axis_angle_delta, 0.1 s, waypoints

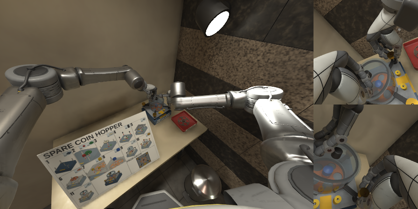R 660 -198 121, 1 0 -100, 98 -18 1, 17, tips 16 35 134, 25 67 135, 6 69 135, -11 63 131. L 674 -73 165, 0 -1 -100, -70 72 -1, 0, tips 18 -46 132, 24 -57 133, 7 -61 134, -11 -64 132. Base. Head -10 44. Camera 134 -15 647, 71 -12 -70, -17 -99 0

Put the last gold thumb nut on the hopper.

right position: -0.1 0.0 -0.2; rotation: -0.24 0.83 -0.51 0.6; gripper: 0.3; thumb: 0.2 2.1 -0.7; index: -0.3 -1.3 -0.4; middle: 0.0 -0.7 -0.3
left position: -0.1 0.3 -1.4; rotation: 0.71 0.48 0.52 0.9; gripper: 0.7; thumb: -0.1 0.7 0.2; index: 0.1 -0.5 0.2; middle: 0.0 -0.3 0.2; ring: 0.0 0.0 0.0
base: 0.0 0.0 0.0
head: 0.0 0.1
